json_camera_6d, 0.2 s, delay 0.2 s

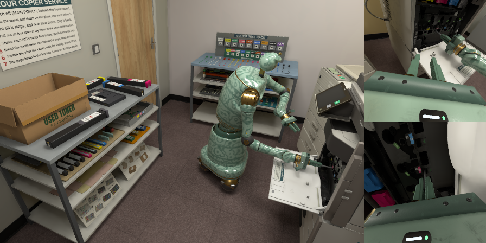R 931 293 1536, 91 22 -34, -2 86 51, 4. L 897 69 1771, 42 73 -55, -90 22 -39, 28. Base. Camera 1629, 0 -86 -50
{"right": {"position": [0.931, 0.293, 1.536], "rotation": [-0.404, 0.460, -0.791, -0.020, 0.860, 0.511], "gripper": 0.004}, "left": {"position": [0.897, 0.069, 1.771], "rotation": [0.158, -0.651, -0.743, -0.895, 0.224, -0.386], "gripper": 0.028}, "base": [0.000, 0.000, 0.000]}

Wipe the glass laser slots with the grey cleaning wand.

{"right": {"position": [0.892, 0.287, 1.551], "rotation": [-0.403, 0.460, -0.791, -0.050, 0.852, 0.521], "gripper": 0.000}, "left": {"position": [0.897, 0.069, 1.771], "rotation": [0.158, -0.650, -0.743, -0.895, 0.224, -0.386], "gripper": 0.028}, "base": [0.000, 0.000, 0.000]}
